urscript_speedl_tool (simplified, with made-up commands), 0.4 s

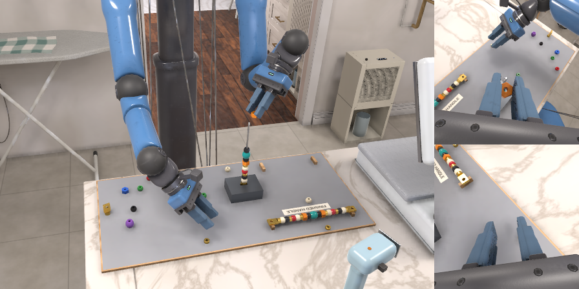R 10 845 876, 69 70 -19, -26 0 -96, 32. L 127 626 1081, -48 71 -52, -73 0 69, 19. Base. Camera 921, 2 57 82, 100 -3 0

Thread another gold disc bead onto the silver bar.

right: speedl(in_tool([-0.031, 0.046, 0.035, 0.00, 0.00, 0.00]), a=5)
right: rq_move(167)
left: speedl(in_tool([0.000, 0.000, 0.000, 0.00, 0.00, 0.00]), a=5)
left: rq_move(218)
set_base([0.000, 0.000, 0.000])
